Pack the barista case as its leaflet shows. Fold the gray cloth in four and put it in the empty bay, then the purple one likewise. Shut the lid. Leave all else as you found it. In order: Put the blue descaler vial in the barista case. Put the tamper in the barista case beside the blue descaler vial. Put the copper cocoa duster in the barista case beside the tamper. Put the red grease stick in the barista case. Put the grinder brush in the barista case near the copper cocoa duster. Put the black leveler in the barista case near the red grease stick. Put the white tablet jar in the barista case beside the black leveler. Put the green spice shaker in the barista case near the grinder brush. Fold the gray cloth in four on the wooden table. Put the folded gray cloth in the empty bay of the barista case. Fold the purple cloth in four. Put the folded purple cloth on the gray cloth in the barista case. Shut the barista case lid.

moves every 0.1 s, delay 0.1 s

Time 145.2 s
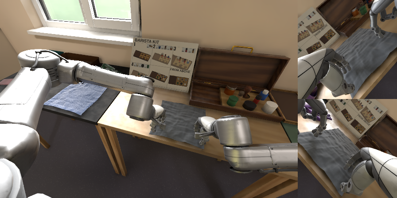C542 R555628334500600500505500600037t514524634i525577636m507578635r489543571e636561276 L510628349500600500448500415038t514476634i525422636m507422635r489457571e415551346 E517541

R499503498 L500503498501500500500
R499504498502500500500 L499504498502500499500
R500505498502500500500 L499504497
R499505498502500500500e499504500 L499505498501500499500
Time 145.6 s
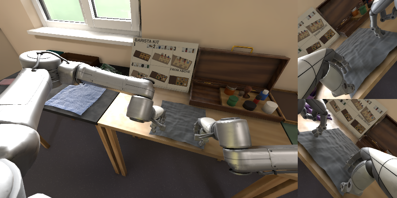C542 R555629333500600501505499600037t514524634i525577636m507578635r489543571e636563276 L510629348500600501448501415038t514476634i525422636m507422635r489457571e415553346 E517541

R499505498502500500500 L499505498501500499500
R499505498 L499505498
R500504498501500500500 L500504498501500499500
R500502498
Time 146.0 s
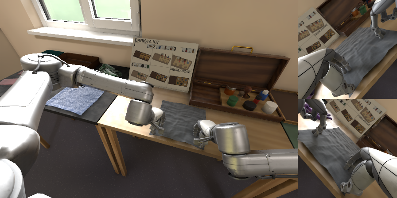C542 R555632333500600504505496600037t514524634i525577636m507578635r489543571e636565275 L509632348502600502448503415038t514476634i525422636m507422635r489457571e414555346 E517541

L499501499501500500500
hold
hold
Rt500500501i500499499m500498500 Lt500499500i500502499m500502500
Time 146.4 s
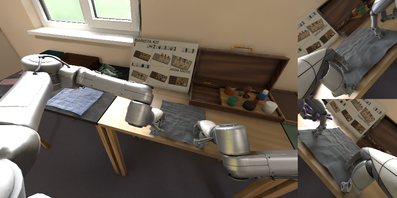C542 R555632333500600504505496600036t514525634i525577636m507578635r489543571e636566275 L509632348502600503448504415038t514476634i525422636m507422635r489457571e414555346 E517541

Rt500503500i500496499 Lt500496499i500504499m500502499
Rt501509499i500494499m500496499r500500497 Lt501490499i500506499m500505499r500500497
R500502500t501515497i499491499m500493498 L500501500t501485497i499508499m500507498
Rt501519495i499491498m500491497r500500497 Lt501483496i499509498m500508498r500500497
Rt499493501i500504501m500502501r500500503 Lt499507502i501497501m500498501r500500502
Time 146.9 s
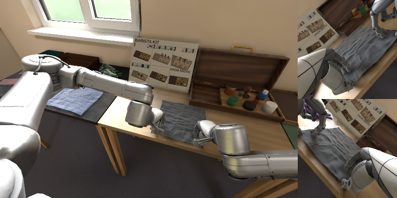C542 R555632333500600504505496600018t516536632i525569634m507571634r489543568e636566275 L510633348502600503448504415018t516464632i525431634m507429634r489457569e415555346 E517541

Rt497485503m500505502 Lr500500503
Rt497485503i501508502
Rt498490502 Lt498509501i500498500
Rt499497501i500499500m500499500 Lt499505501i500501500m500501500
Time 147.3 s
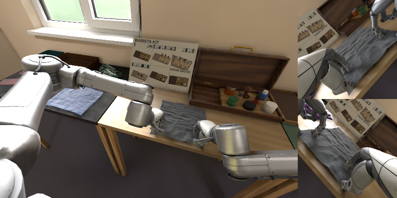C542 R555632333500600504505496600029t515529634i525575636m507574635r489543571e636566275 L510632348502600503448504415028t515470634i526426636m507426635r489457571e415555346 E517541

Lt499505501i500501500
Rt500501500i500497499m500497500 Lt500500501i500502500m500503500
Rt500506499i500496499m500498499r500500499 Lt500495499i500503499
R500502500t501514497i499493498m500495498r500500497 Lt501488497i499506498m500505498r500500497
Rt502519495i499491498m500493497r500500497 L500501500t500499500i500500501m500500501r500500501
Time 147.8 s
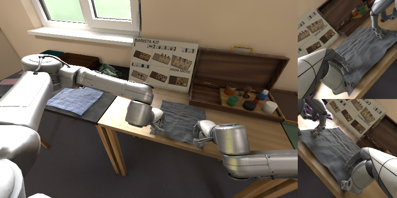C542 R555632333500600504505496600026t515530634i525572635m507572635r489543571e636566276 L510632348502600503448504415026t515470634i526429635m507428635r489457571e415555346 E517541

Rt499496501i501502501m500501501r500500501 Lt499504501i500498501m500499501r500500501
Rt498488503i501505502 Lt499508502
Ri501507502
Rt498490502m500501501 Lt499506501
